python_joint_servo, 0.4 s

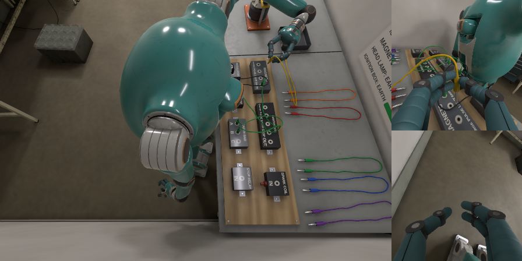R joints 22 -1 125 24 91 41 19, -128 -315 360, -67 7 -74, -38 82 43, 17, tips 0 -18 145, 12 16 146, -12 16 146. L joints 21 78 -19 95 153 -96 -4, 295 289 947, -41 -89 -19, -91 38 17, 5, tips 0 12 145, 12 -9 146, -12 -11 146. Torso joints 452. Base. Camera 161 -339 1580, -14 34 -93, 96 26 -5
right.servo_j([0.379, -0.014, 2.178, 0.427, 1.586, 0.724, 0.336])
right.gripper.move(0.017)
right.move_thumb(0.000, -0.018, 0.145)
right.move_index(0.012, 0.016, 0.146)
right.move_middle(-0.012, 0.016, 0.146)
left.servo_j([0.372, 1.354, -0.337, 1.661, 2.665, -1.673, -0.077])
left.gripper.move(0.005)
left.move_thumb(0.000, 0.012, 0.145)
left.move_index(0.012, -0.009, 0.146)
left.move_middle(-0.012, -0.011, 0.146)
torso.move(0.452)
base.move(0.000, 0.000, 0.000)

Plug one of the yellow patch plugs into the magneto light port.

right.servo_j([0.384, -0.018, 2.182, 0.438, 1.590, 0.723, 0.327])
right.move_thumb(0.000, -0.017, 0.145)
right.move_index(0.012, 0.016, 0.147)
right.move_middle(-0.012, 0.016, 0.147)
left.servo_j([0.336, 1.199, -0.364, 1.598, 2.643, -1.720, -0.312])
left.gripper.move(0.000)
left.move_thumb(0.000, -0.001, 0.139)
left.move_index(0.012, 0.001, 0.142)
left.move_middle(-0.012, 0.000, 0.141)
